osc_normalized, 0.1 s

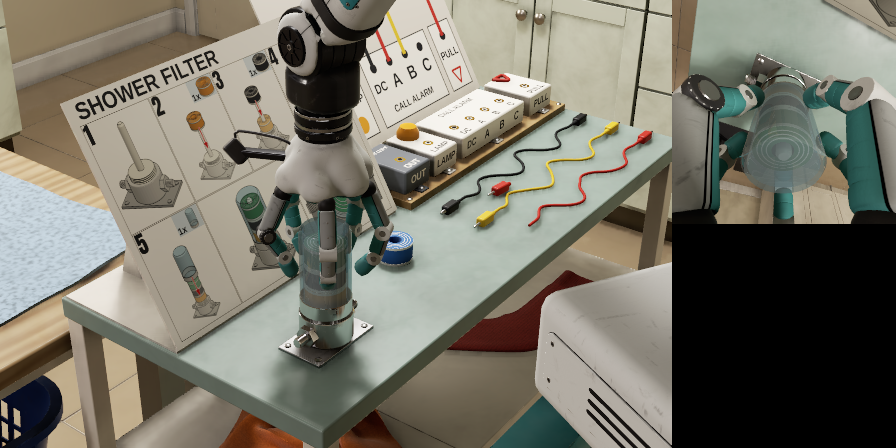R 632 175 108, 0 0 -100, -3 -100 0, 64, tips 0 -40 146, 37 -12 146, 23 32 147, -24 32 147, -38 -13 147. Camera -340 563 730, 81 -33 -49, -38 -92 -1

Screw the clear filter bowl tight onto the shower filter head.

[-0.003, -0.001, -0.002, -0.004, 0.000, 0.317, 0.19, 0.000, 0.000, 0.000, 0.004, 0.002, 0.007, 0.000, 0.000, 0.000, 0.000, 0.000, 0.000, 0.000, 0.000, 0.000]
